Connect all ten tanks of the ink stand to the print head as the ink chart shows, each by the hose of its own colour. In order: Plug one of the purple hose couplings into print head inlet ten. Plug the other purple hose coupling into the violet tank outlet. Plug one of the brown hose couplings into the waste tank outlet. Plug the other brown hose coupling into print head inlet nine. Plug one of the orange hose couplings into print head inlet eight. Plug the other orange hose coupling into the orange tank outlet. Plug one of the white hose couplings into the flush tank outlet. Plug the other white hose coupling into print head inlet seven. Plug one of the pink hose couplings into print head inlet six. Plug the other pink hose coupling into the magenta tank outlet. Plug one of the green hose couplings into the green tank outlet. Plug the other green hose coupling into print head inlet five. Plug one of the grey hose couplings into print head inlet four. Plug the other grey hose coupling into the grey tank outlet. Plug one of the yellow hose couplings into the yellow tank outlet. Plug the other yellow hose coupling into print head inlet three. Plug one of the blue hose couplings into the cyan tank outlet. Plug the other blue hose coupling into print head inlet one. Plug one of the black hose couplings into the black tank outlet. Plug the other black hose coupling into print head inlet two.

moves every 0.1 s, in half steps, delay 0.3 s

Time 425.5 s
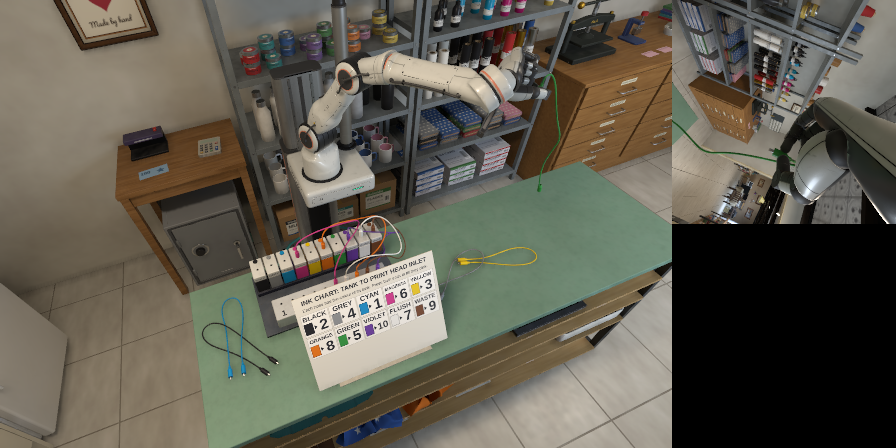C547 R632634492594531517482500598000t524552655i526579657m509564589r486562579l468559572e506627521

hold
hold
hold
hold
hold
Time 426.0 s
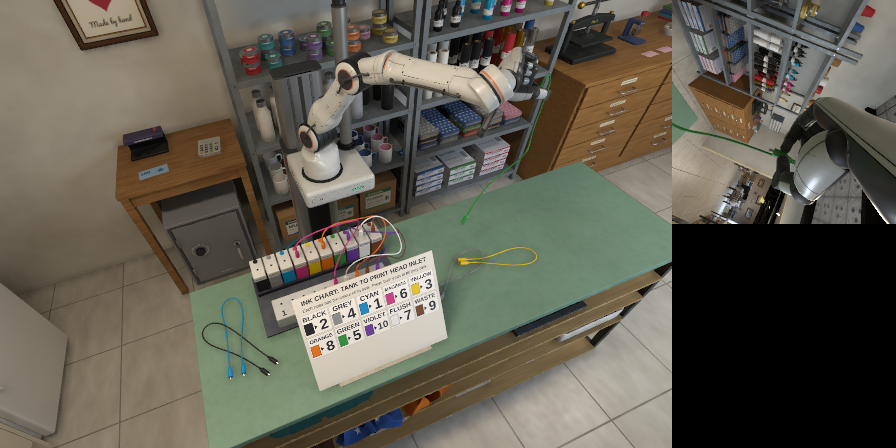C547 R632634492594531517482500598000t524552655i526579657m509564589r486562579l468559572e506627521

B500495500
B500484500
B499470501
B499457502
B499447502
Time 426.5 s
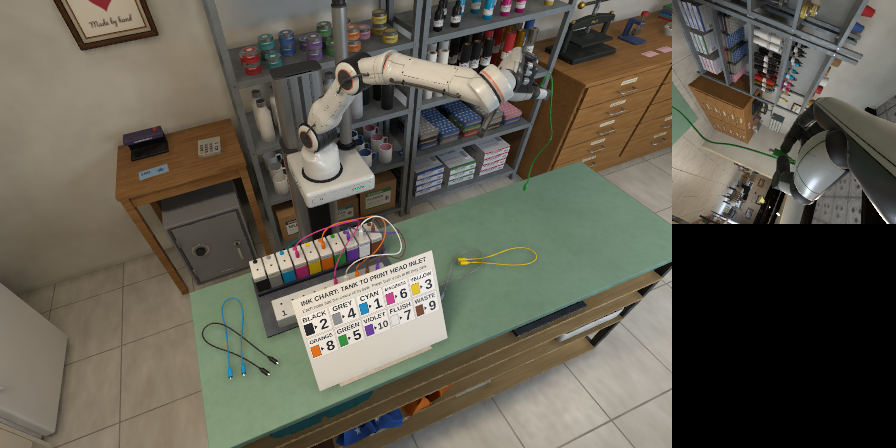C547 R632634492593531517482500598000t524552655i526579657m509564589r486562579l468559572e506627520

B499441502
B499440501
B499441501
B499446502
B499455502
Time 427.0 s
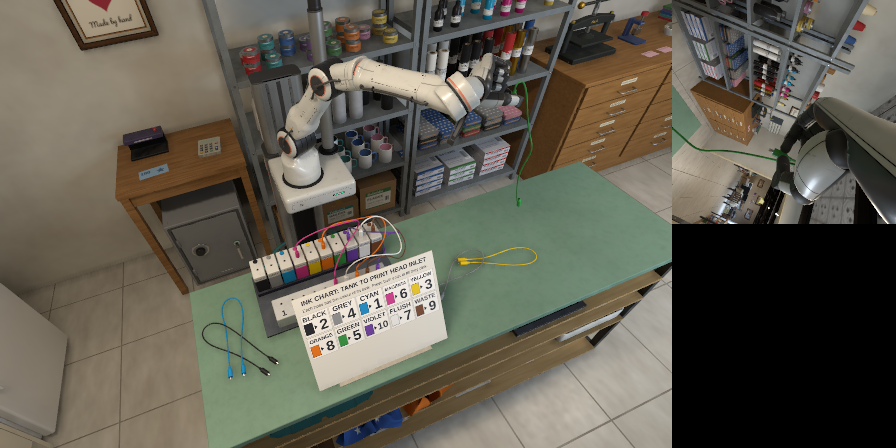C547 R609634485593531517482500598000t524552655i526579657m509564589r486562579l468559572e484627513

B500466501
B500480500
hold
hold
hold
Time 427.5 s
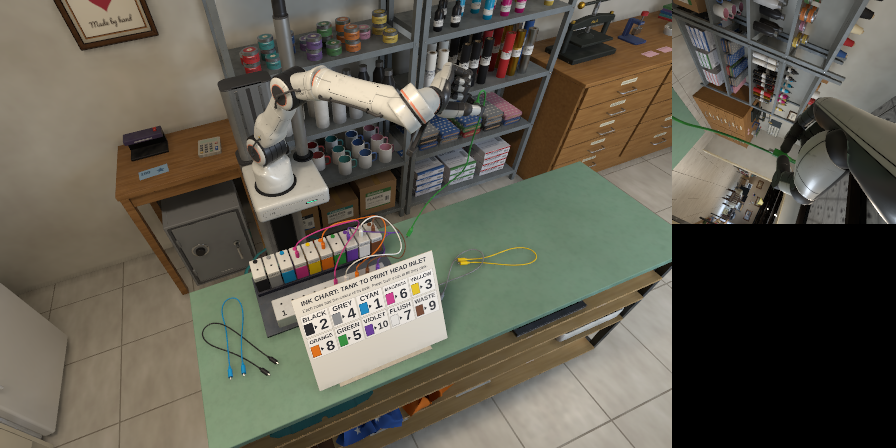C547 R584634477593531518481500598000t524552655i526579657m509564589r486562579l468559572e459627504

hold
hold
hold
hold
hold
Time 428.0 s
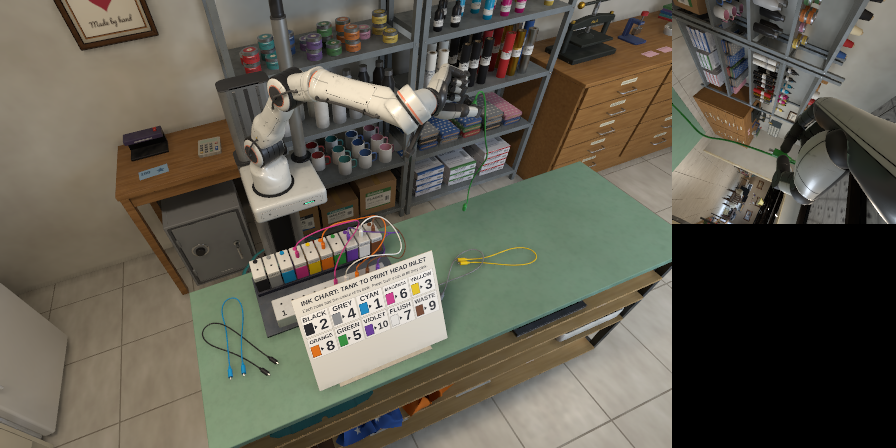C547 R584634476593531518481500598000t524552655i526579657m509564589r486562579l468559572e458627503

hold
hold
hold
hold
hold
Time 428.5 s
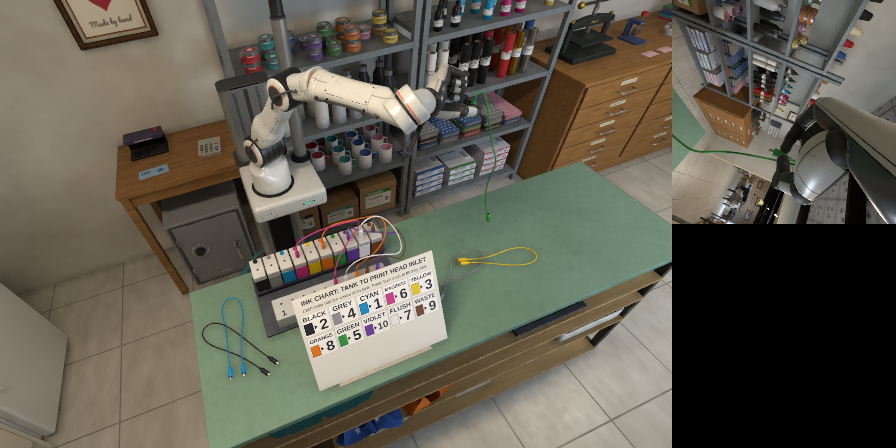C547 R583634476593531518481500598000t524552655i526579657m509564589r486562579l468559572e457627503

hold
hold
hold
hold
hold
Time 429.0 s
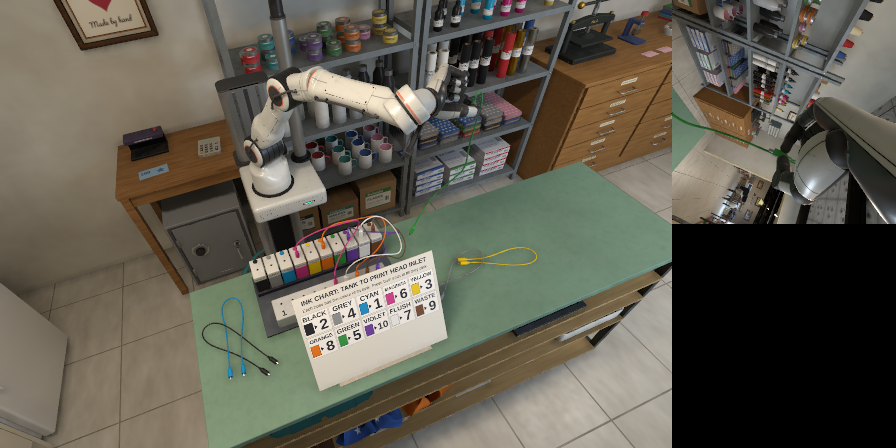C547 R583634476593531518481500598000t524552655i526579657m509564589r486562579l468559572e457627503

hold
hold
hold
hold
hold
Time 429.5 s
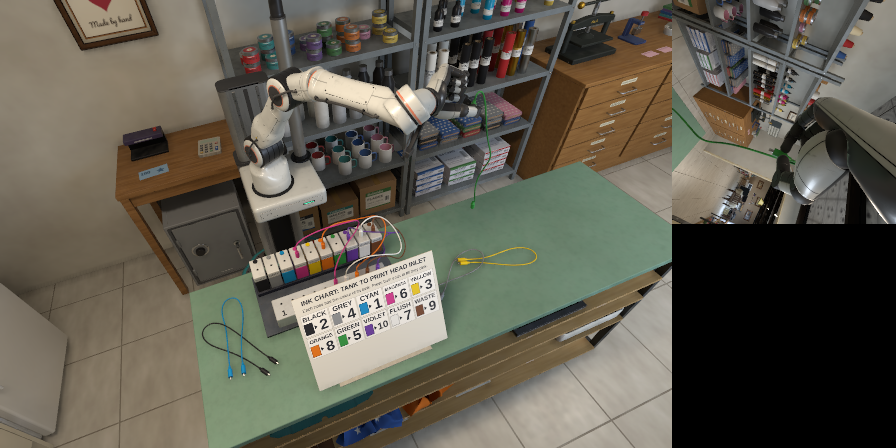C547 R583634476593531518481500598000t524552655i526579657m509564589r486562579l468559572e458627503

hold
hold
hold
hold
hold
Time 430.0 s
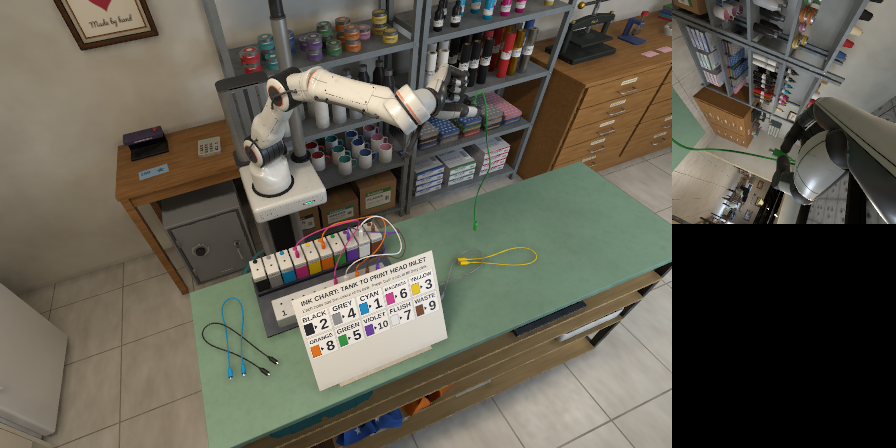C547 R583634476593531518481500598000t524552655i526579657m509564589r486562579l468559572e458627503

hold
hold
hold
hold
hold
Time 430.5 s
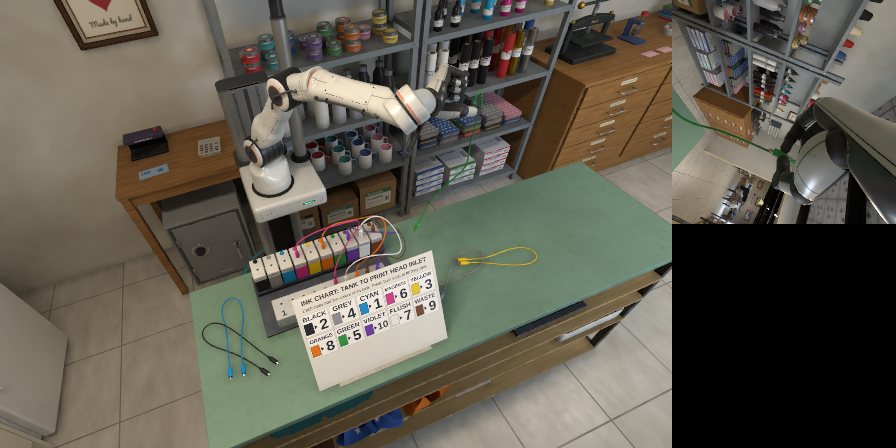C547 R583634476593531518481500598000t524552655i526579657m509564589r486562579l468559572e458627503

hold
hold
hold
hold
hold
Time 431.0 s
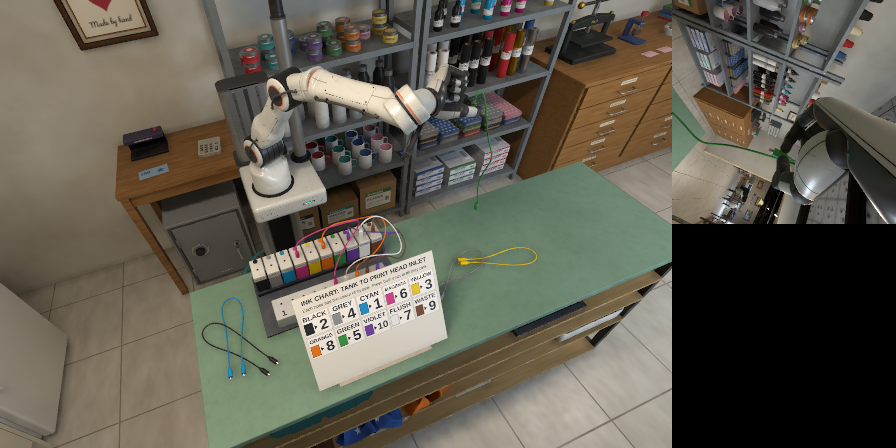C547 R583634476593531518481500598000t524552655i526579657m509564589r486562579l468559572e458627503

hold
hold
hold
hold
hold
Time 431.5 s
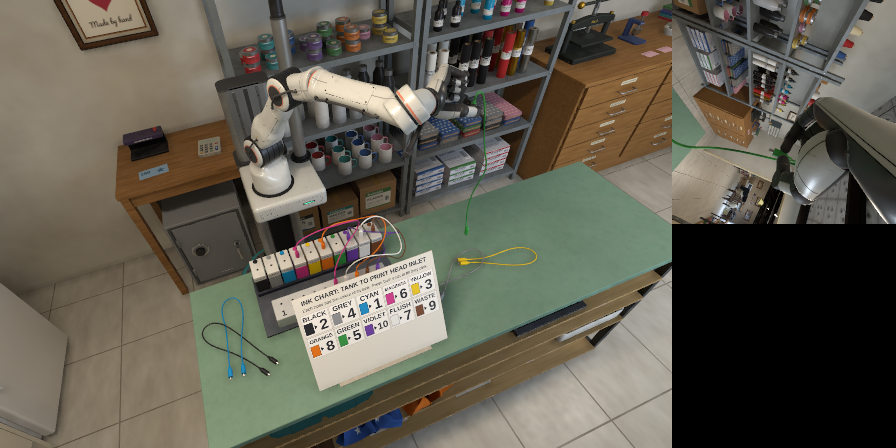C547 R583634476593531518481500598000t524552655i526579657m509564589r486562579l468559572e458627503

hold
hold
hold
hold
hold
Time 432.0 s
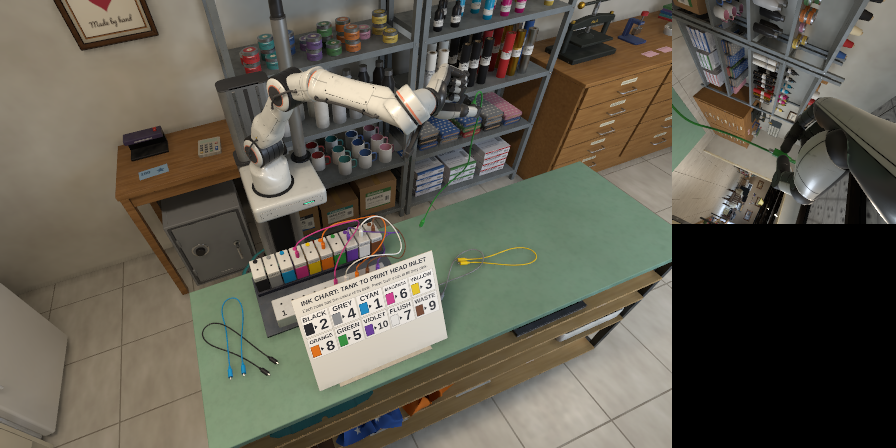C547 R583634476593531518481500598000t524552655i526579657m509564589r486562579l468559572e457627503

hold
hold
Ri502489494
hold
hold
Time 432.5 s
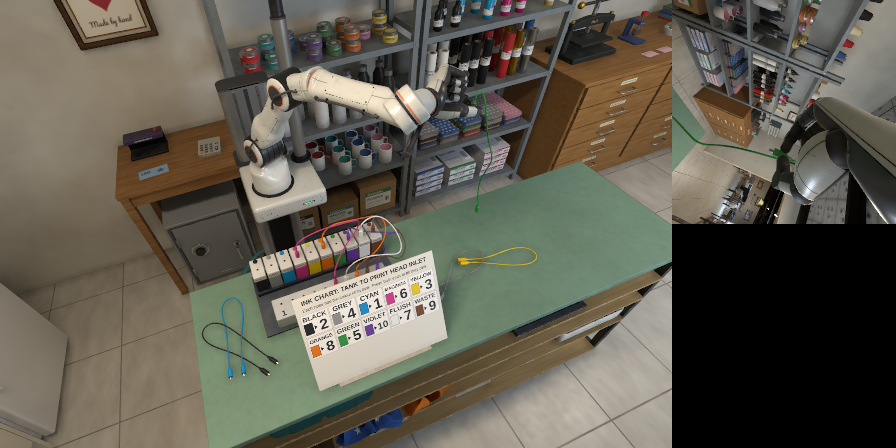C547 R583634476593531518481500598000t524552655i526579657m509564589r486562579l468559572e458627503

hold
hold
hold
hold
hold
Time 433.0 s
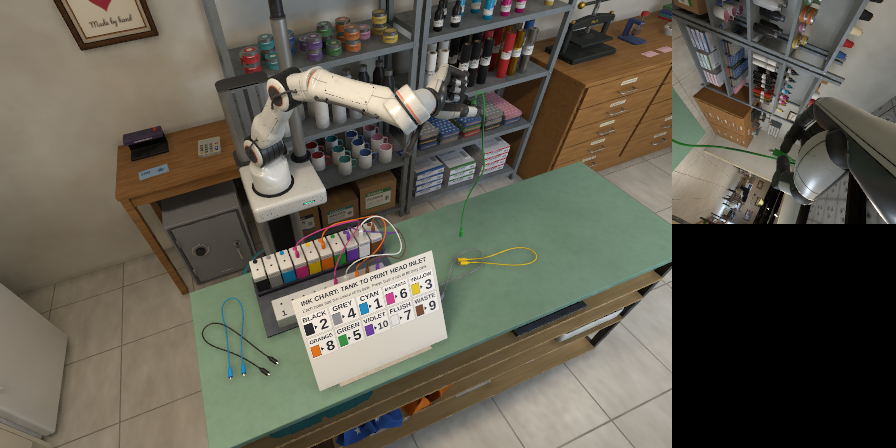C547 R583634476593531518481500598000t524552655i527579657m509564589r486562579l468559572e458627503

hold
hold
hold
hold
hold
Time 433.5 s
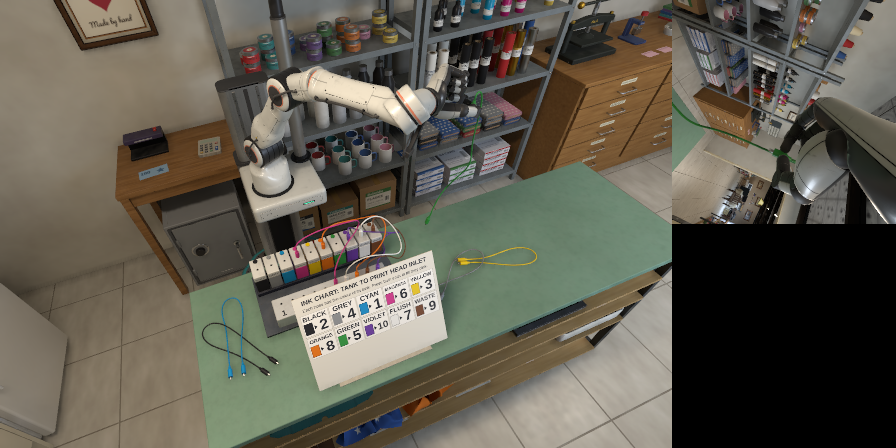C547 R583634476593531518481500598000t524552655i527579657m509564589r486562579l468559572e458627503

hold
hold
hold
hold
hold
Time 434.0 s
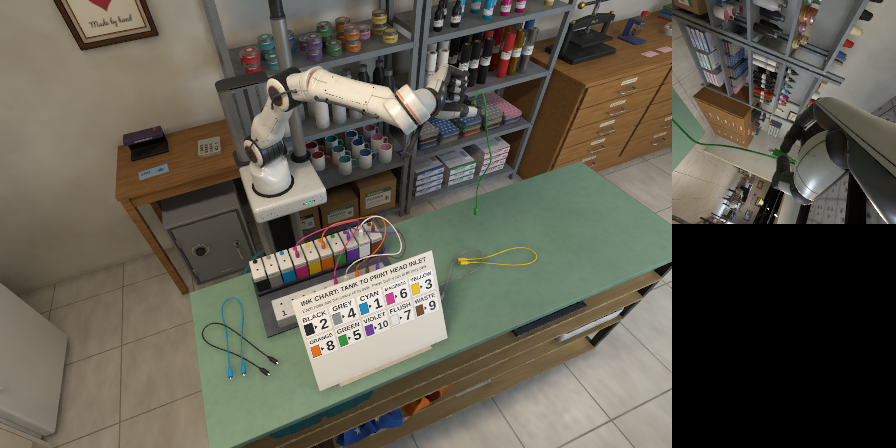C547 R583634476593531518481500598000t524552655i527579657m509564589r486562579l468559572e458627503

hold
hold
hold
hold
hold
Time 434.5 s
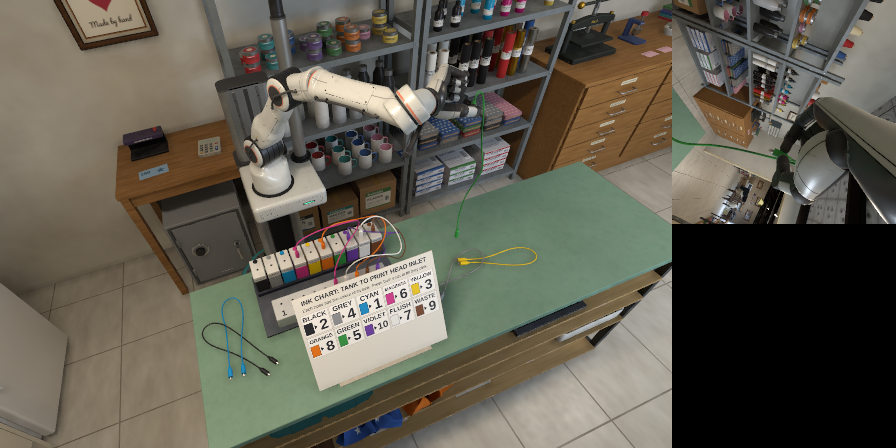C547 R583634476593531518481500598000t524552655i527579657m509564589r486562579l468559572e458627503

hold
hold
hold
hold
hold
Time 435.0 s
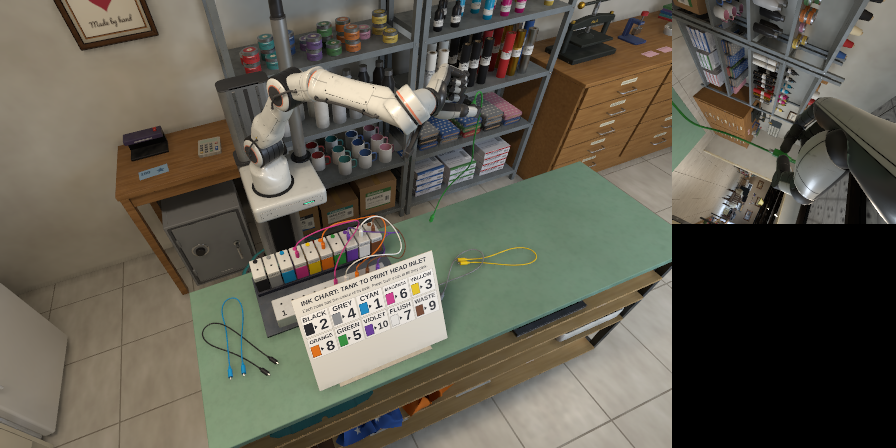C547 R583634476593531518481500598000t524552655i527579657m509564589r486562579l468559572e458627503

hold
hold
hold
hold
hold
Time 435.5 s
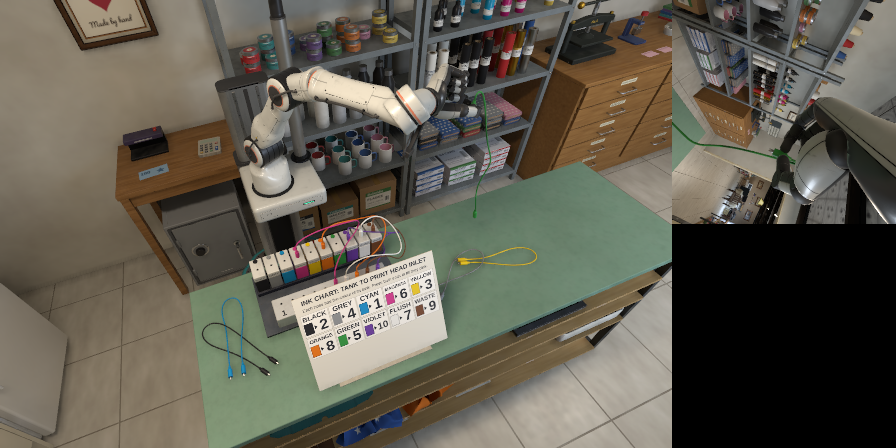C547 R583634476593531518481500598000t524552655i527579657m509564589r486562579l468559572e458627503

hold
hold
hold
hold
hold
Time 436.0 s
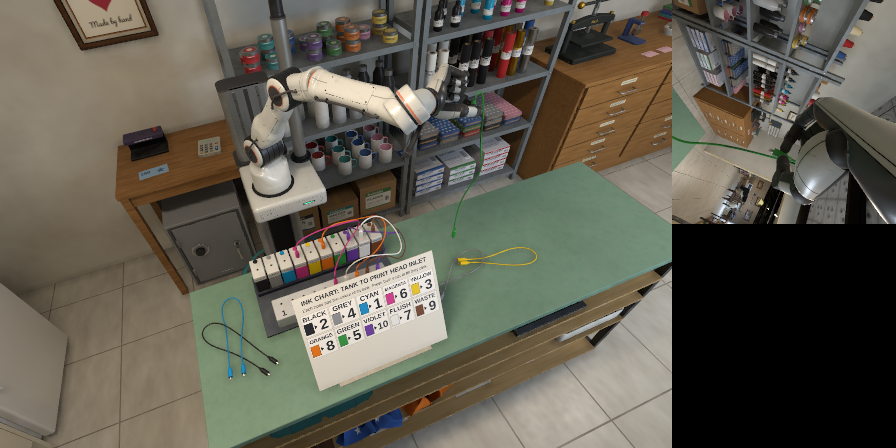C547 R583634476593531518481500598000t524552655i527579657m509564589r486562579l468559572e458627503

hold
hold
hold
hold
hold
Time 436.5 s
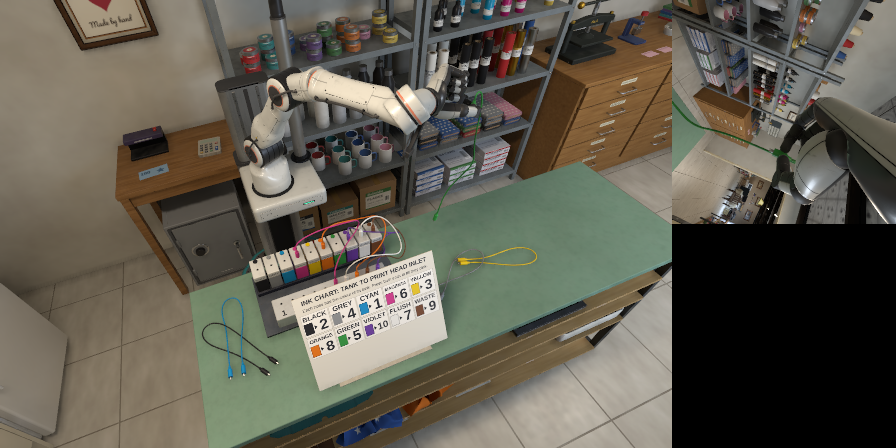C547 R583634476593531518481500598000t524552655i527579657m509564589r486562579l468559572e458627503

hold
hold
hold
hold
hold
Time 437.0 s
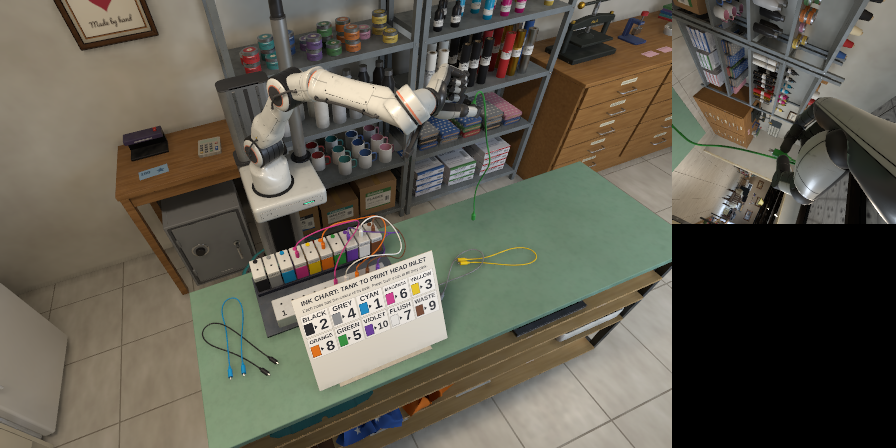C547 R583634476593531518481500598000t524552655i527579657m509564589r486562579l468559572e458627503

hold
hold
hold
hold
hold
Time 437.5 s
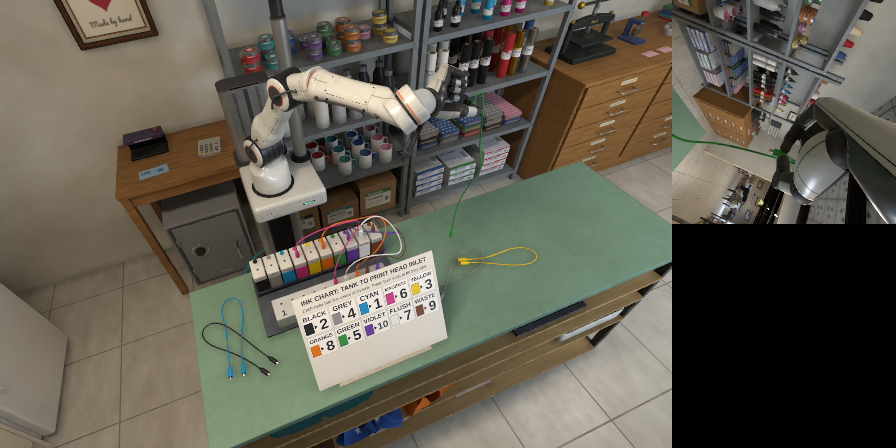C547 R583634476593531518481500598000t524552655i527579657m509564589r486562579l468559572e458627503

hold
hold
hold
hold
hold
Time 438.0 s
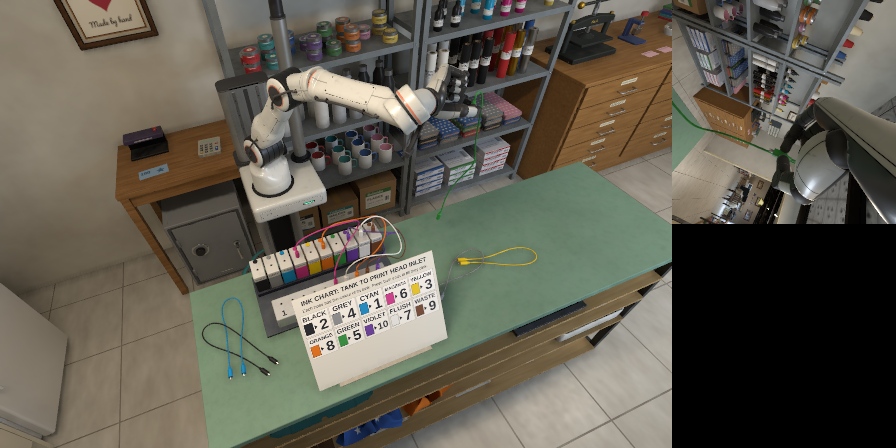C547 R583634476593531518481500598000t524552655i527579657m509564589r486562579l468559572e458627503

hold
hold
hold
hold
R495498508
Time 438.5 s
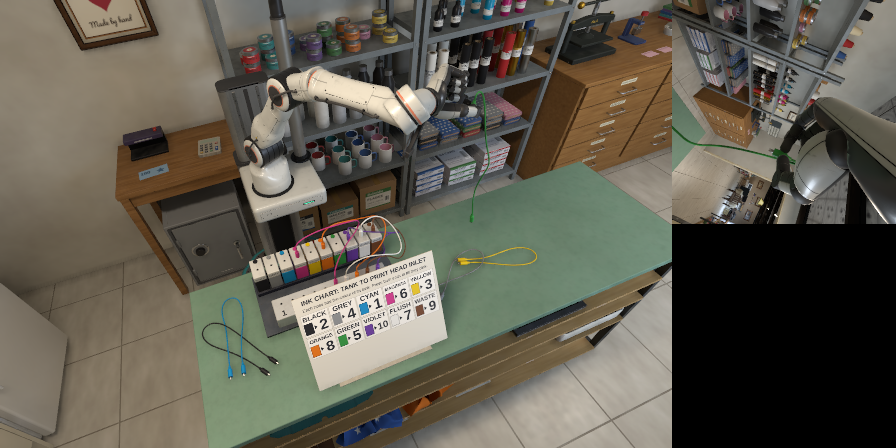C547 R583634476593531518481500598000t524552655i527579657m509564589r486562579l468559572e458627503

R493500512
R491500515
R491502515
R492504516
R493506515
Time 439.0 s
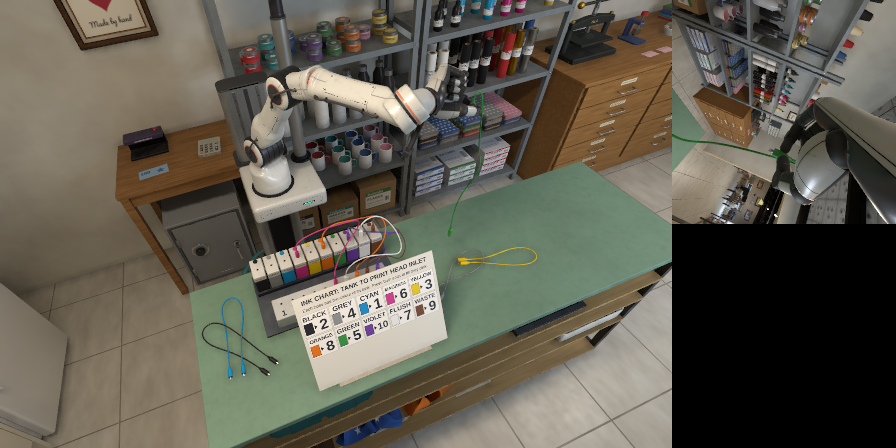C547 R583634477593531518481500598000t524552655i527579657m509564589r486562579l468559572e457626504

R492508514
R490510513
R492512514
R492516514
R486534508499500502500
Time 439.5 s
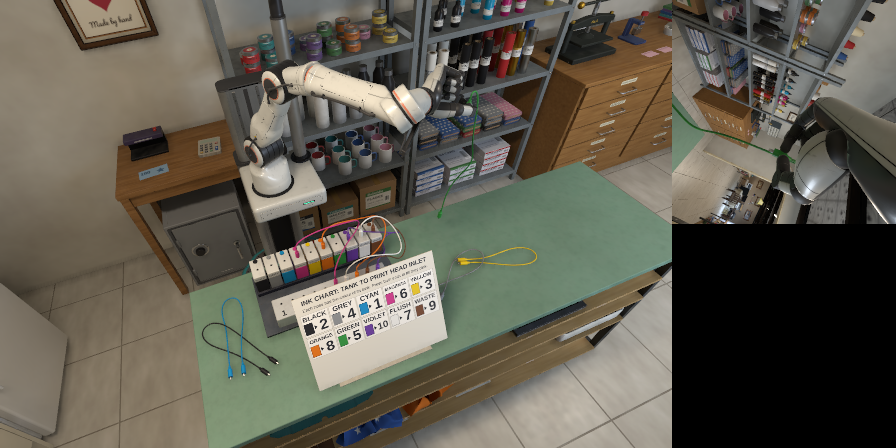C547 R582636481593531518481500598000t524552655i527579657m509564589r486562579l468559572e454623508

R478552501500500504500
R464566494
R447570491499498506500t504515492i502487493
R421566487497498508500t504518491i502485492
R403558482499498509500t504520489i502482490
